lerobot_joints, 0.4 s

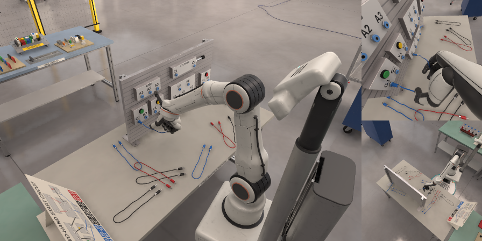R joints 14 9 122 -55 31 138, 626 -202 193, 64 14 -76, -22 -91 -35, 36, tips 22 27 164, 21 106 165, 9 62 106, -14 57 94, -31 55 85. Torso joints 531. Base. Camera -31 654 1093, 40 -67 -63, -85 -52 1
{"j1.pos": 14.5, "j2.pos": 8.7, "j3.pos": 122.1, "j4.pos": -54.9, "j5.pos": 31.0, "j6.pos": 137.9, "grip.pos": 27, "thumb_x.pos": 21.5, "thumb_y.pos": 27.0, "thumb_z.pos": 164.3, "index_x.pos": 21.5, "index_y.pos": 106.5, "index_z.pos": 165.2, "middle_x.pos": 9.1, "middle_y.pos": 62.4, "middle_z.pos": 105.7, "ring_x.pos": -14.1, "ring_y.pos": 56.9, "ring_z.pos": 93.7, "little_x.pos": -30.6, "little_y.pos": 55.0, "little_z.pos": 84.9, "t1.pos": 530.8, "forward.pos": 0.0, "left.pos": 0.0, "turn_left.pos": 0.0}

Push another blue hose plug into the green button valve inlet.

{"j1.pos": 16.0, "j2.pos": 6.3, "j3.pos": 122.1, "j4.pos": -60.4, "j5.pos": 34.4, "j6.pos": 136.5, "grip.pos": 26, "thumb_x.pos": 21.5, "thumb_y.pos": 26.9, "thumb_z.pos": 164.2, "index_x.pos": 21.5, "index_y.pos": 106.2, "index_z.pos": 165.0, "middle_x.pos": 9.2, "middle_y.pos": 62.7, "middle_z.pos": 105.8, "ring_x.pos": -14.2, "ring_y.pos": 57.3, "ring_z.pos": 94.3, "little_x.pos": -30.3, "little_y.pos": 55.0, "little_z.pos": 85.1, "t1.pos": 530.8, "forward.pos": 0.1, "left.pos": 0.0, "turn_left.pos": 0.0}
